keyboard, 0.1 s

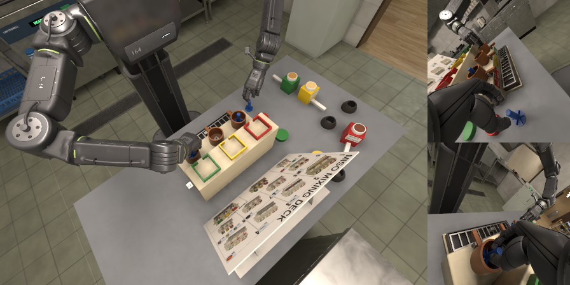R -143 614 305, 0 100 2, 37 -2 93, 6, tips 13 29 104, 20 46 105, 5 48 105, -9 36 47, -18 35 43. L 85 663 576, 0 100 0, 53 0 85, 31, tips 12 -18 105, 20 -61 105, 6 -61 106, -9 -34 55, -18 -33 50. Base. Camera 750, -9 88 47, 99 10 0

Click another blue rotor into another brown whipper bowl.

R> x6 L> x1
